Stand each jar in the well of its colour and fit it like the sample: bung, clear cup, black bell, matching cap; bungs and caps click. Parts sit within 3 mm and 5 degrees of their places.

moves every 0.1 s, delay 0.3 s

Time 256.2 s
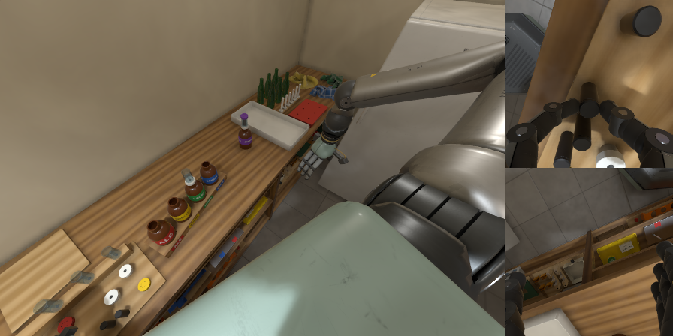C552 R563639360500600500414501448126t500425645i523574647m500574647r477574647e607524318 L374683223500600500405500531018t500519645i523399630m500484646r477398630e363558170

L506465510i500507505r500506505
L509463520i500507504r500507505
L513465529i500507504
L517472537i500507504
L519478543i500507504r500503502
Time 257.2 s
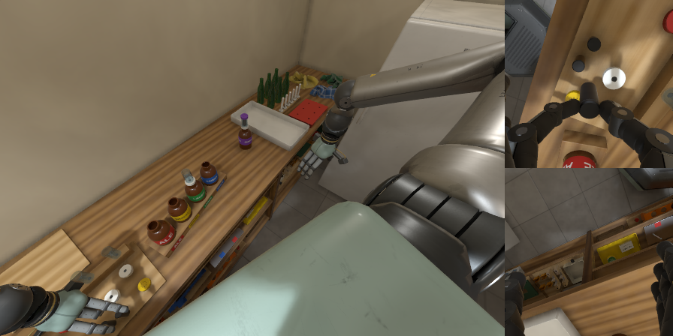C552 R563640360501600500414501448126t500425645i523574647m500574647r477574647e607524318 L386655250500600500405500531017t500519645i523420644m500484646r477413641e358555189

L519482543e505474558
L519481544e509475556
L519481544e512477551
L519481544e517478551
L519482543e519484547
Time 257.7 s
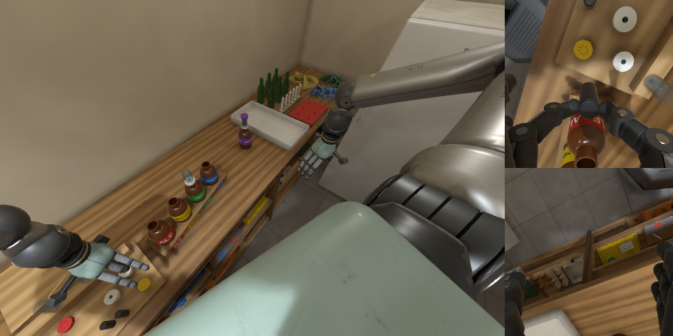C552 R563639360500600500414501448126t500425645i523574647m500574647r477574647e607524318 L396646273500600500405500531017t500519645i523423645m500484646r477414642e358548214

L520483544e522484545
L520484544e526481544
L519484544e527485541
L519485544e528493539
L519486545501500500500e530496538
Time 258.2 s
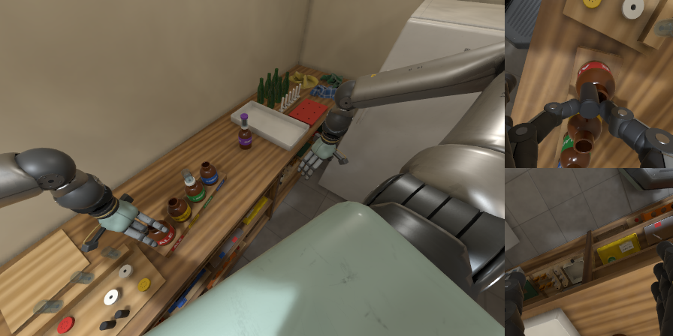C552 R563640360500600500415501448126t500425645i523574647m500574647r477574647e607524317 L407637297500600500405500531017t500519645i523423645m500484646r477414642e366537240

L519487544e532496536
L519486544e536494535
L520485544e542487534
L519486542e542488530
L516488538e539497527
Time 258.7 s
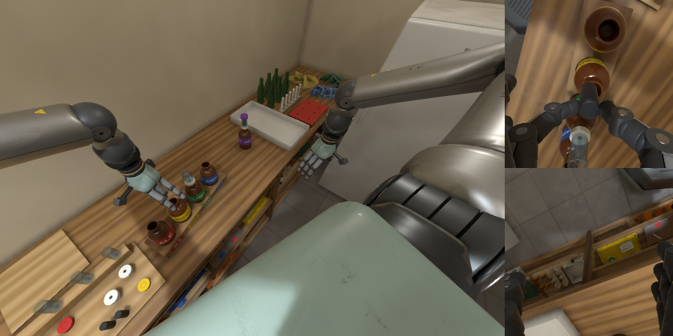C552 R563639360500600500414501448126t500425645i523574647m500574647r477574647e607524317 L418629322500600500405500531017t500519645i523423645m500484646r477414642e382532260

L512492529
L509495521
L505497511
hold
hold
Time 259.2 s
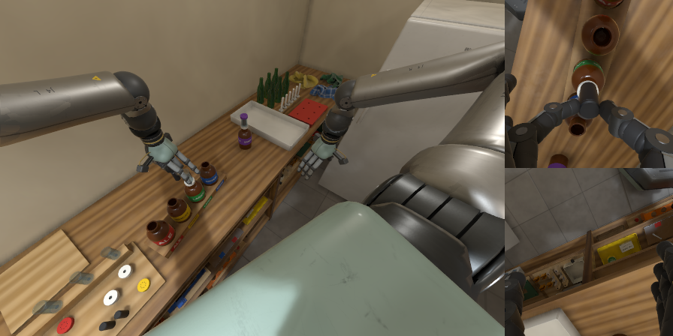C552 R563639359500600500414500448126t500425645i523574647m500574647r477574647e607524317 L427624343500600500405500531017t500519645i523423645m500484646r477414642e401528274

hold
hold
hold
L499500498
hold
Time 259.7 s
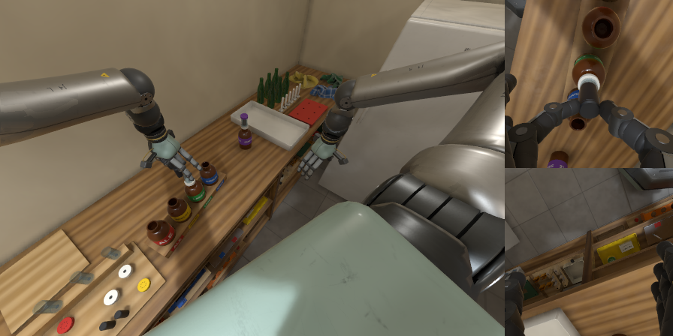C552 R563639359500600500415501448126t500425645i523574647m500574647r477574647e607524317 L428623345500600500405500531017t500519645i523423645m500484646r477414642e405528277

hold
hold
L502501508501500501500
L505503517502500502500
L507505516
L504506510
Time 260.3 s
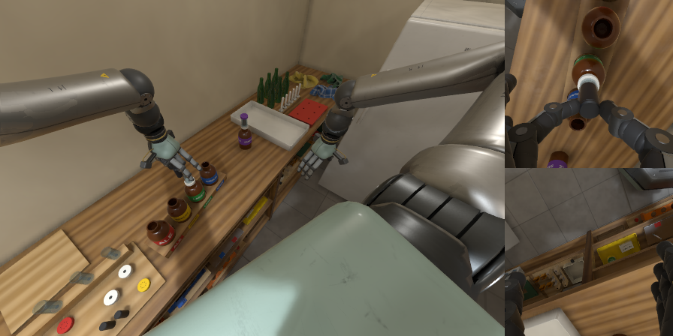C552 R563639359500600500414500448126t500425645i523574647m500574647r477574647e607524317 L428624345500600500405500531017t500519645i523423645m500484646r477414642e406529277

L501508503
L499511498
L498515497
L499517497
L500516498
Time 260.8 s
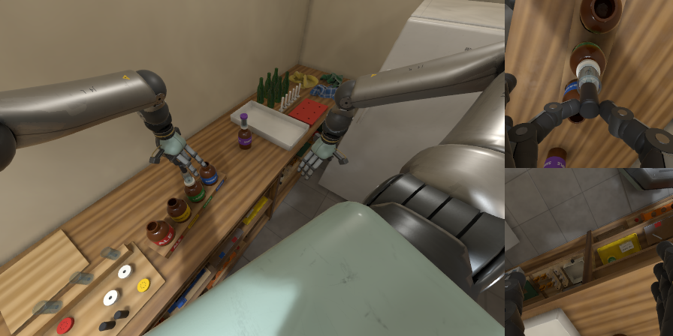C552 R563640359500600500414500448126t500425645i523574647m500574647r477574647e607524317 L430628352498600501405498531017t500519645i523423645m500484646r477414642e412533281

L501512499
L501506499
hold
L499499497
hold
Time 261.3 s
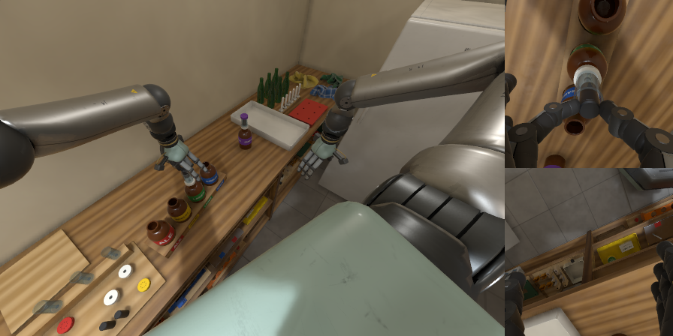C552 R563639359500600500414500448126t500425645i523574647m500574647r477574647e607524317 L430636352499600502405498531017t500519645i523423645m500484646r477414642e412538282

Lt500493498m500508498
L500500498t500498499m500503499
L500501498t500501500m500500499
Lm500500499
Lt500501500m500499500
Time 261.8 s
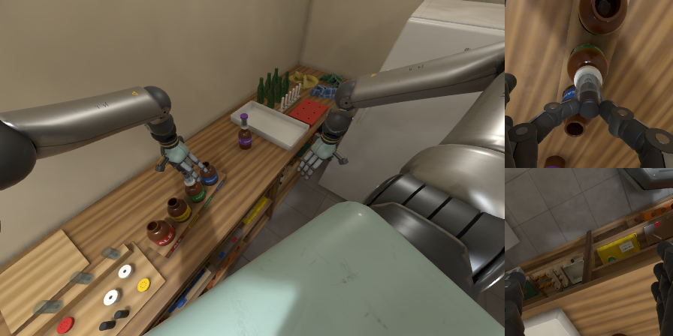C552 R563639359500600500414500448126t500425645i523574647m500574647r477574647e607524317 L430636352499600502405498531017t500519645i523423645m500484646r477414642e412538282

L499499498t500501500
L498497496t500503500i500498499m500496501r500499499
L495493485t500508500i500491495m500491501r500494496
L493490474t500510500i500486493m500489500r500491494
L494493479t500510500i500482489m500490500r500487491
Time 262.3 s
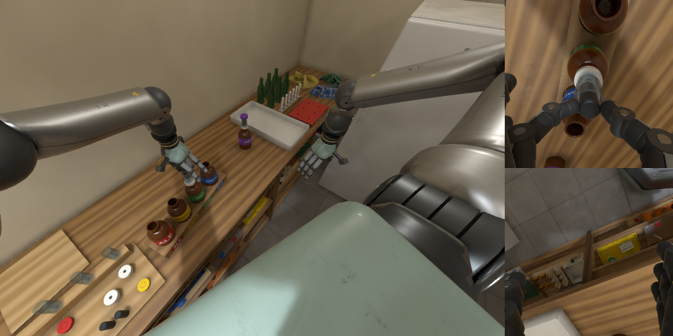C552 R563639359500600500414500448126t500425645i523574647m500574647r477574647e607524317 L430636351499600502405498531021t500521645i523423645m500483646r477414642e412538282

L497497490t500506500i500487492r500490492
Li500490493r500493494
Li500493495
Li500495496m500499500
Li500497497r500496496
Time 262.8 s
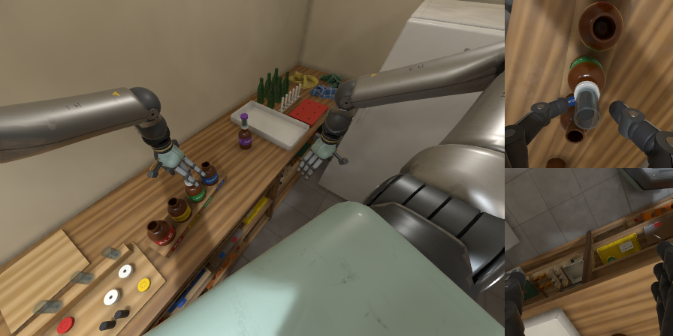C552 R563639360500600500415501448126t500425645i523574647m500574647r477574647e607524317 L428634345499600502405498531042t500531645i523406635m500471647r477403634e404535278

L495500493500501500500t500503500m500497500
L489501485500504500500t500505500m500495500
L482504476500507500500t500505500m500495500
L476506468500510500500e473493481
L471508462500512499500r500493494
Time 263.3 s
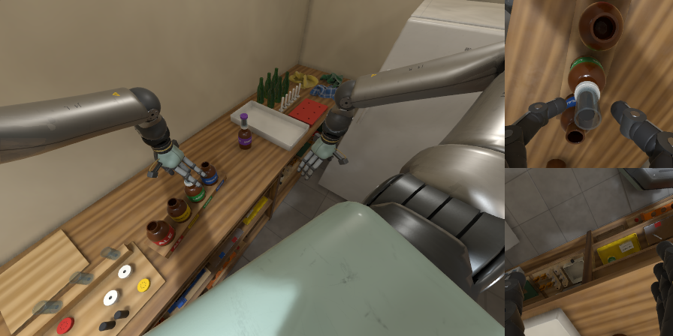C552 R563639359500600500414500448126t500425645i523574647m500574647r477574647e607524317 L426634343498600502405498532046t500533645i523398630m500469647r477402633e401534276

L469508458500514499500
L468509457499516500500r500496496
L466509456499517500500
L467508457500517500500
L467509456500517500500r500497497
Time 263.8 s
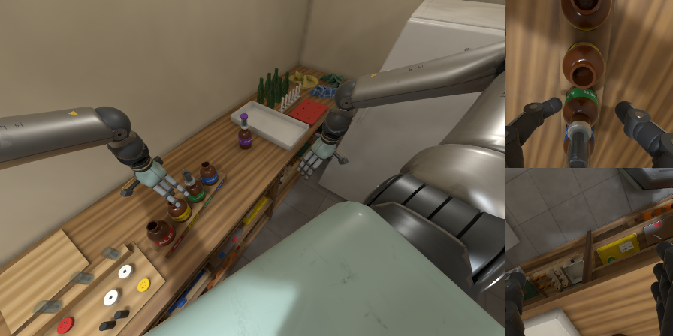C552 R563639359500600500415500448126t500425645i523574647m500574647r477574647e607524317 L412638325499600502415498552054t500537645i523398629m500465647r477398629e383531261

L467509456499518499500r500496496e474505463
L467508457499518499500r500496496e476509462
L467509457500518500500r500496496e476513457
L468509457500519500500r500496496e477517453
L469509458500519500500r500496496e482517455
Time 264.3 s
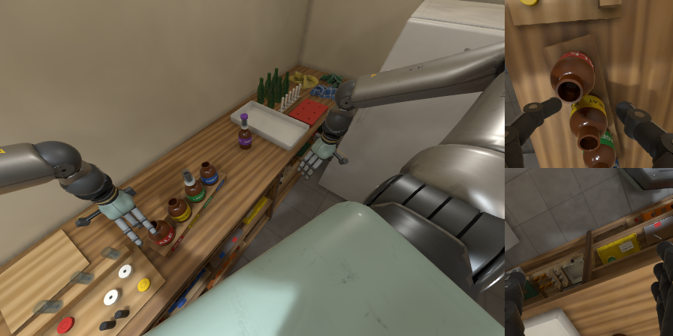C552 R563639360500600500414500448126t500425645i523574647m500574647r477574647e607524317 L394643303500600501437499577054t500537645i523398629m500465647r477401632e368532241

L469509459499519500500e486516457
L468509459499519500500e489517456
L468509459500519500500e492519454
L468509458500519500500r500496496e495515454
L468508458500518501500
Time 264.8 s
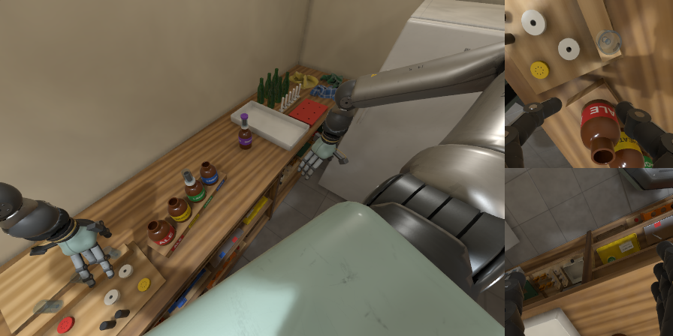C552 R563639360500600500415500448126t500425645i523574647m500574647r477574647e608524317 L377648281501600501468499595054t500537645i523398629m500465647r477401633e358541215

L469508459500518501500
L468509458500519500500e503511461
L468509458500519500500r500496496
L468509458500518501500
L467509457500518501500
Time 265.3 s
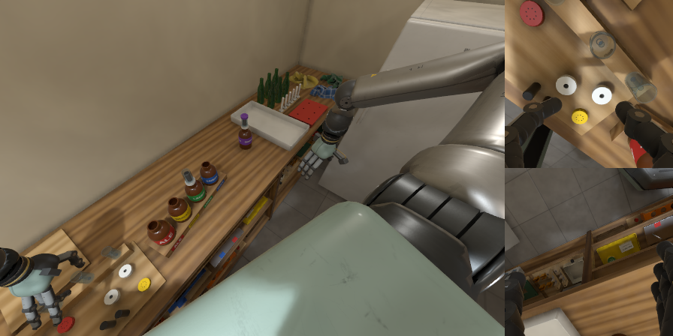C552 R563639360500600500415500448126t500425645i523574647m500574647r477574647e608524318 L361653261500600501498499600054t500537645i523398629m500465647r477402633e357546195

L468509458500518500500
L468512458500517500500r500496496
L469517459500516501500
L472524463500514501500
L475532467500512501500
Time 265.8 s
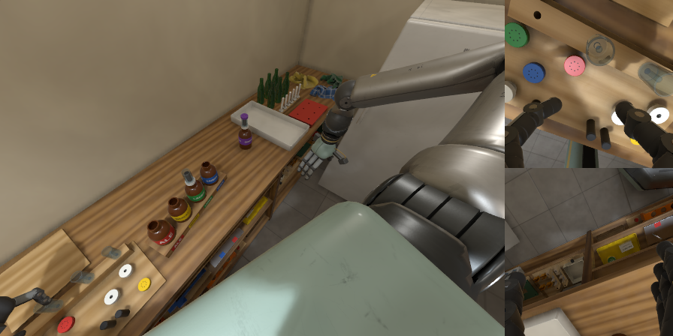C552 R563639360500600500415501448126t500425645i523574647m500574647r477574647e608524318 L342658238501600500532499595054t500537645i523398629m500465647r477402633e361551176

L478536471500510501500r500496496
L481536474500509501500
L485530479500507501500e497511511
L488523483500506500500
L493514489r500496496
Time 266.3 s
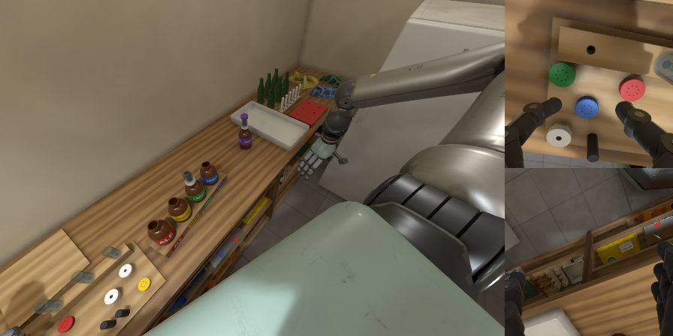C552 R563639360500600500415501448126t500425645i523574647m500574647r477574647e607524318 L327673219500600500554500584054t500537645i523398629m500465647r477402633e362555172

L497505495500501501500
hold
hold
hold
Lr500496497
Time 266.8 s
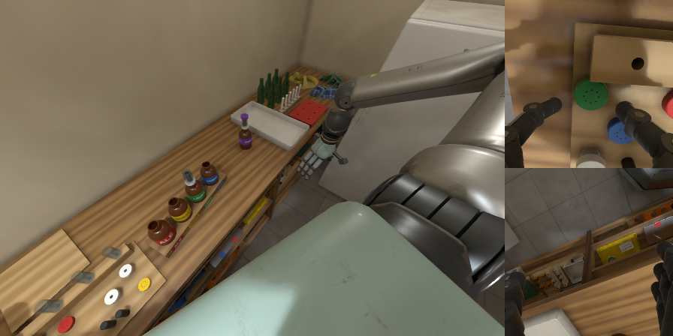C552 R563639360500600500414501448126t500425645i523574647m500574647r477574647e608524318 L321685211500600500562500579054t500537645i523398629m500465647r477403634e361559177

L501499500
L502499501
Lr500496496
hold
Lr500496497
hold
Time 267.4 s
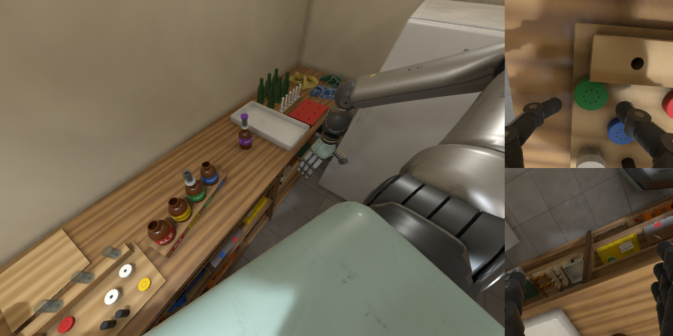C552 R563639360500600500415501448126t500425645i523574647m500574647r477574647e608524318 L322684212500600500562500579054t500537645i523398629m500465647r477401632e361558177

L501503500t500496500m500503500r500497497
L501510500t500495500m500505500
L501515499t500495500
L501516499t500495500m500505500
L501512499t500495500m500505500
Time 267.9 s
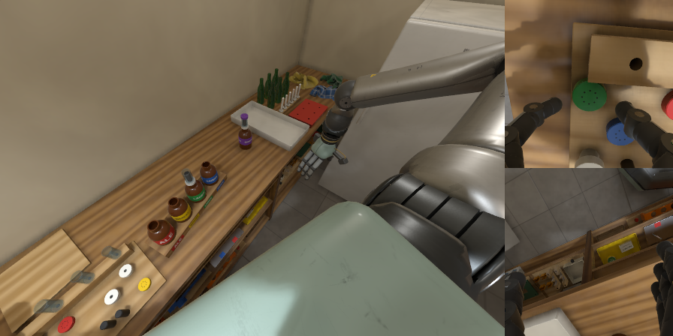C552 R563639360500600500415501448126t500425645i523574647m500574647r477574647e607524318 L322686212500600500562500579052t500536645i523398629m500466647r477398629e361559177

L501505499t500495500m500505500
Lt500494500m500505500
Lt500499500m500501500
Lt500483494i500502502m500526490r500502502
Lt500467484i500504503m500548472r500506505
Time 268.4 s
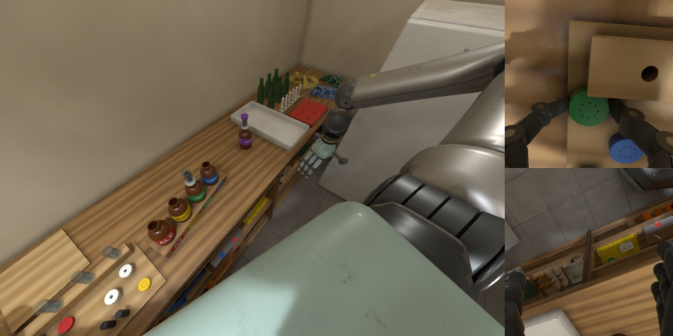C552 R563639360500600500414501448126t500425645i523574647m500574647r477574647e608524318 L322692212500600500562500579040t500530645i523398629m500472647r477398629e360562181

Lt500456474i500506505m500559455
L501494500i500506505r500506505
L501484500i500506505m500558456r500506505
L502474500t500459476i500507505r500507505
L503466501t500459477i500507504r500507505
L508464508i500507504r500507504
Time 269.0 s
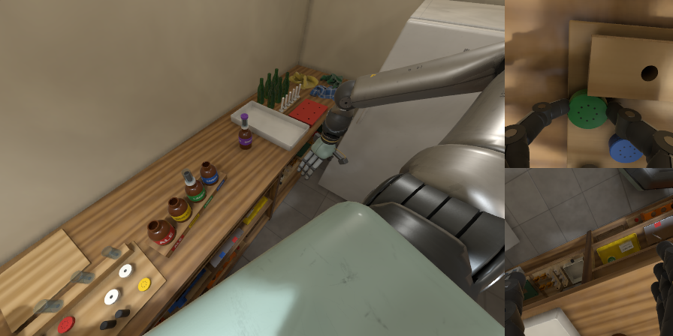C552 R563639360500600500414501448126t500425645i523574647m500574647r477574647e608524318 L322690212500600500562500579033t500525643i523404634m500474645r477404634e361560179

L514467517499499499500i500507504r500507504
L520469525499498499500
L524470531499497498500i500506503r500506503
L527471535499497498500i500505503r500506503
L528472536499497498500i500505503
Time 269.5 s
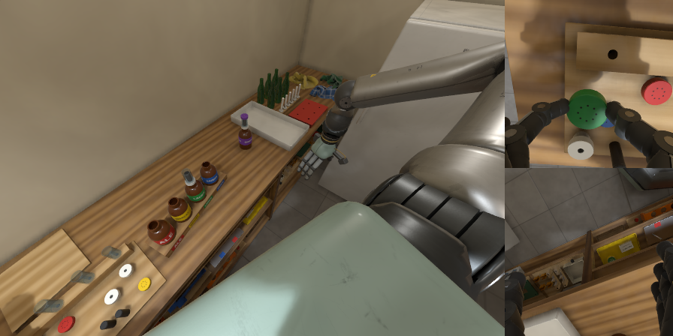C552 R563639360500600501415501448126t500425645i523574647m500574647r477574647e607524318 L325674216500600500561500579033t500525643i523412640m500474645r477413641e363556172

L529476535499497498500i500504502m500559455r500504502
L530480538499497498500i500504502r500503501e491494525
L531485539498497498500e491493532
L531487541499496498500e491494534
L532489541499496498500
